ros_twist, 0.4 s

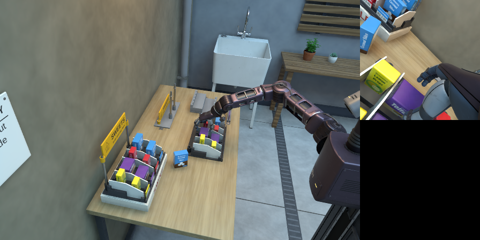R 586 -355 111, 0 -3 -100, 100 0 0, 58, tips 13 4 105, 20 75 105, 5 74 105, -8 34 54, -18 33 50. Base. Camera 497 768 965, 16 -80 -58, -97 -22 4

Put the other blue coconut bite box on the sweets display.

twist: {linear: {x: 0.045, y: 0.110, z: 0.073}, angular: {x: 0.14, y: -0.02, z: -0.62}}
gripper: {position: 0.059}
thumb: {thumb_x: 0.000, thumb_y: 0.000, thumb_z: 0.000}
index: {index_x: 0.000, index_y: 0.000, index_z: 0.000}
middle: {middle_x: 0.000, middle_y: 0.000, middle_z: 0.000}
ring: {ring_x: 0.000, ring_y: 0.000, ring_z: 0.003}
little: {little_x: 0.000, little_y: 0.000, little_z: 0.000}
cmd_vel: {linear: {x: 0.000, y: 0.000}, angular: {z: 0.000}}
